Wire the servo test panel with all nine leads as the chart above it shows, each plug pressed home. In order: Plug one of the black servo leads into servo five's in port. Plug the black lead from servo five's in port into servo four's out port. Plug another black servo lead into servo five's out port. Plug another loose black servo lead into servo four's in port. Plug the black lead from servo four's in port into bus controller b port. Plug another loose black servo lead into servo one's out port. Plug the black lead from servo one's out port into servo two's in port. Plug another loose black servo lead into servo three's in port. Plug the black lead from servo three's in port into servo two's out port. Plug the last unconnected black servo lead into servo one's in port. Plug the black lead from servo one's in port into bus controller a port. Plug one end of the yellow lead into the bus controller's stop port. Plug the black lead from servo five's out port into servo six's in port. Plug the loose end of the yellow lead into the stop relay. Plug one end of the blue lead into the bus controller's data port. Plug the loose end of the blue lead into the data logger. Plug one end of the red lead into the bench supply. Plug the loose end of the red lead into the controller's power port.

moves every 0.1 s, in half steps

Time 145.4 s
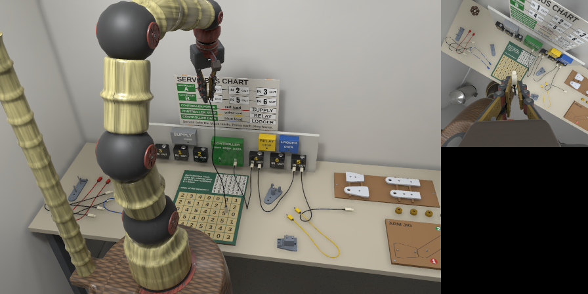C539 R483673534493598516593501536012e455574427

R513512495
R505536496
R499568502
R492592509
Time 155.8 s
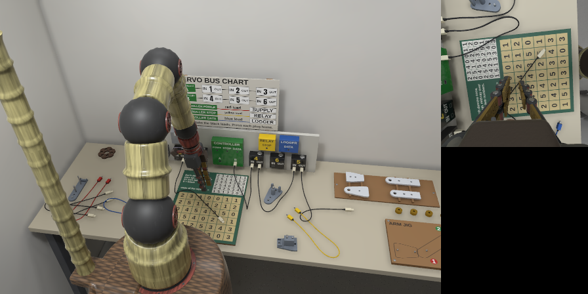C539 R471787548516599496471501404021e455629495

R520496460500538500500
R523496460500538500500
R524498458500538500500
R522502457500538500500
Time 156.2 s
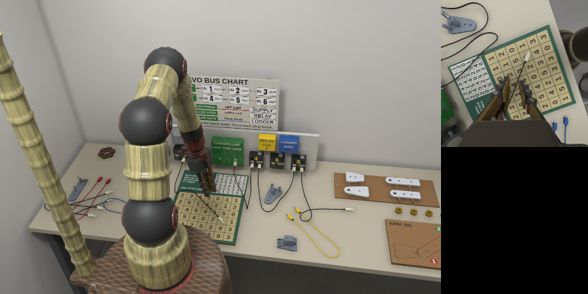C539 R475787539514599492446501416021e459628493

R522504457500538500500
R523506455498538499500
R523512455498538499500
R523520455500538500500
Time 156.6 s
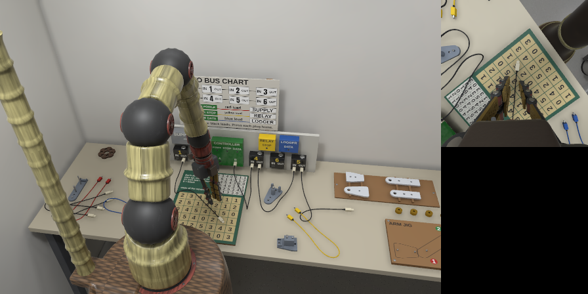C539 R480790531512599488425501434021e463628491

R520526460500530500500
R517526468500516500500
R511520481
R506512487
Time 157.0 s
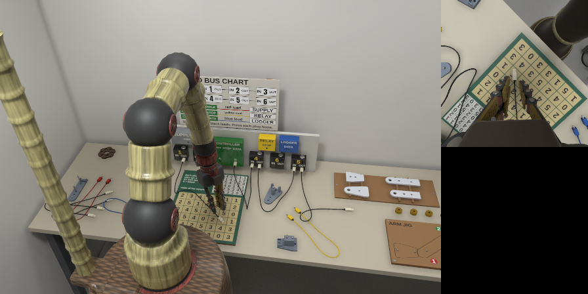C539 R482795525510599487418500442021e466631491

R503506492500500500500
hold
R502498497
hold
hold
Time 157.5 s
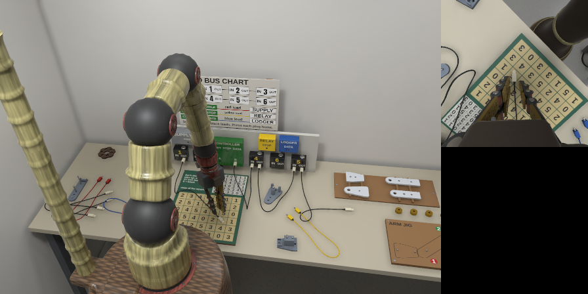C539 R483796525510599486418500442021e467632491

R501516498
R503534499500502500500
R501540498
R502532501503502499500
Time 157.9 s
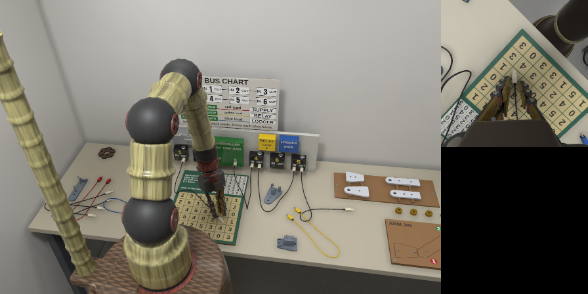C539 R483803525510599486418500443021e467637494

R499522497
R502512497
hold
R501500496
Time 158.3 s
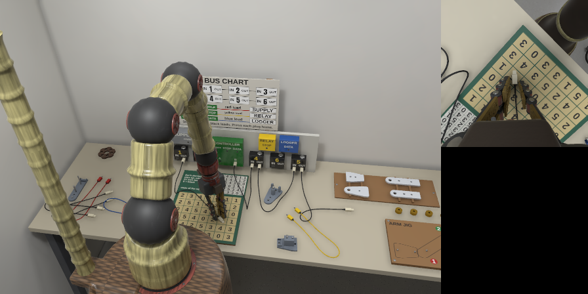C539 R483805525510599487418501443021e468640495

hold
hold
R502500497499500502479
Re502502521
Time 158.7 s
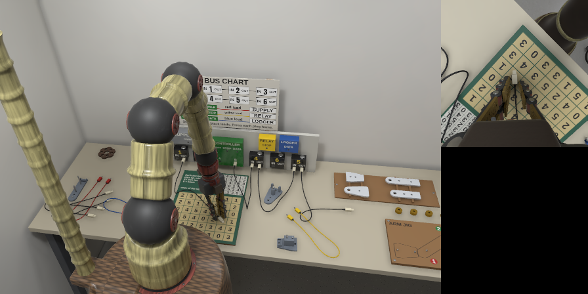C539 R483805525510599487418501443021e468640495

Re502504521
R501500496498500499500
hold
hold
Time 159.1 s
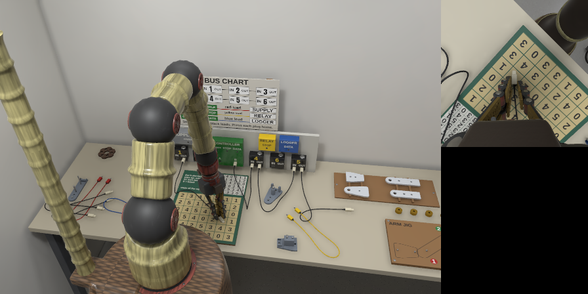C539 R483806525510599487418501443013e468640496

hold
hold
R499494497
R497474501
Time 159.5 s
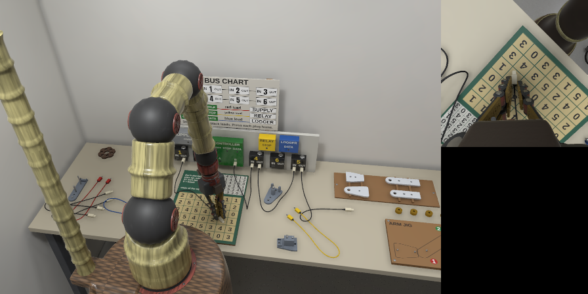C539 R483805525510599486418501443012e468640496

R497450508500498500500
R494440515500486500500
R491446523500474500500
R489460531500466500500
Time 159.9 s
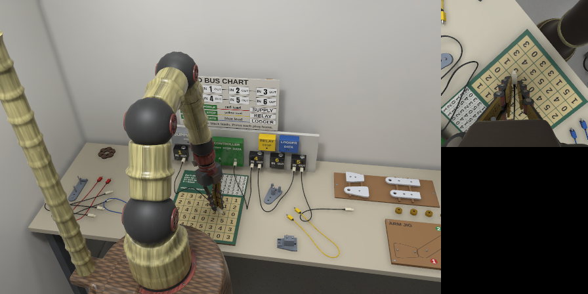C539 R481794529512599488425501433012e465632493

R487472537499462502500
R486482539499460502500
R484488538500460500500
R485490536500460500500
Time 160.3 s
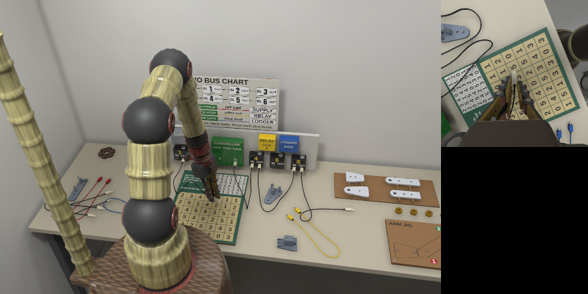C539 R478791538515599491447501415012e461630495

R485492533500460500500
R486494534502460501500
R486496534502460501500
R487498533502460501500
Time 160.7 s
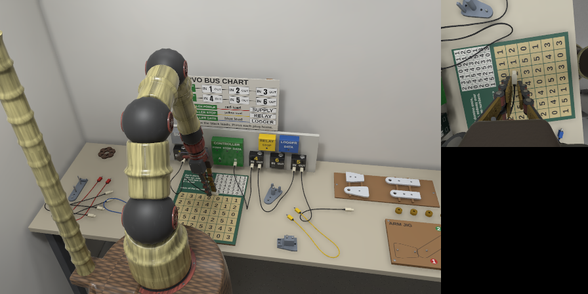C539 R475791545516599496474500403012e458631496

R487498533500460500500
R487496533500460500500
R487496533502460501500
R487498530502460501500
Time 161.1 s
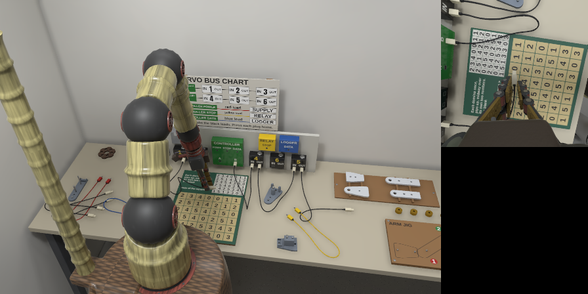C539 R472791552517599501503501400012e456632498

R487498530500460500500
R486496531501460498500
R486496531502460501500
R487498530502460501500
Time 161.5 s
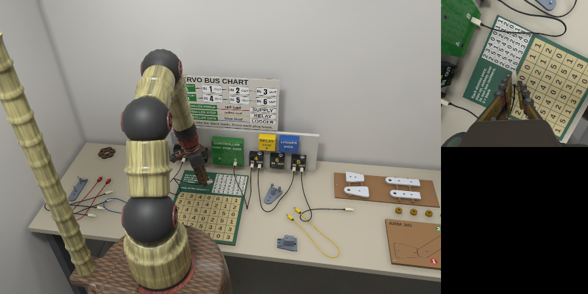C539 R468791559516599506532501405012e455633500

R489496531500460500500
R487496533500460500500
R486498531500460500500
R486498531502460501500
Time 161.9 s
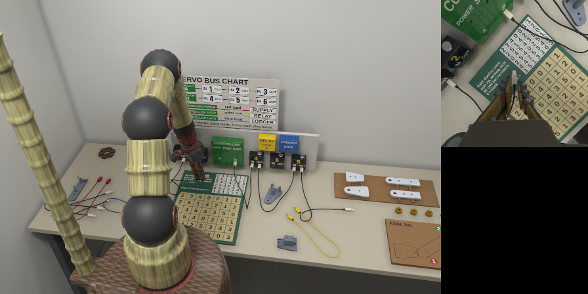C539 R466791566514598510558500418012e454634502

R486498531502460501500
R487496533502460501500
R486496534500460500500
R483498535500460500500
